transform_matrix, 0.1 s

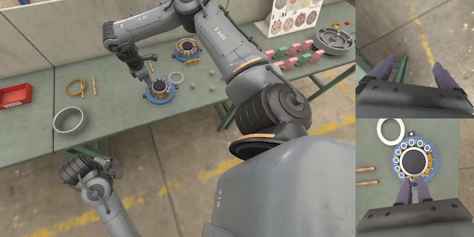R 468 -511 118, -20 -16 -97, -63 78 0, 18. L 462 -34 85, 0 0 -100, 0 100 0, 94. Base. Head -73 64. Camera 178 -59 735, 12 -42 -90, -96 -29 0
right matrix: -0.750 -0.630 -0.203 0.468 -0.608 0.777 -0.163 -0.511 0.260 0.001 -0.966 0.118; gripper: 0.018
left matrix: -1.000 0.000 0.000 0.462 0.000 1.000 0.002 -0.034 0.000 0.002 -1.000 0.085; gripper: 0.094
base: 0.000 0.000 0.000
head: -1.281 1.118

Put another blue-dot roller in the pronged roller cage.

right matrix: -0.755 -0.623 -0.204 0.469 -0.602 0.782 -0.161 -0.510 0.260 0.001 -0.966 0.116; gripper: 0.009
left matrix: -1.000 0.000 0.000 0.462 0.000 1.000 0.000 -0.035 0.000 0.000 -1.000 0.085
